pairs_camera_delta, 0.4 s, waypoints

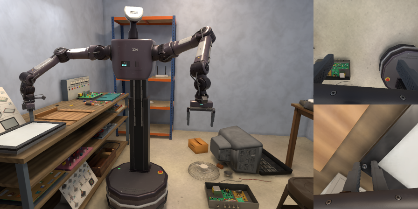R -859 102 1346, -1 97 22, 60 18 -78, 18. L 227 99 1026, -1 97 23, -99 -4 14, 110. Base. Camera 1223, 1 -97 -23

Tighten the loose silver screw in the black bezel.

R: position x=+0 y=+0 z=+1 rotation rx=+0.5 ry=-43.0 rz=-9.6 grip=-3 | L: position x=+0 y=+0 z=+0 | base forward=+0 left=+0 turn_left=+0.0
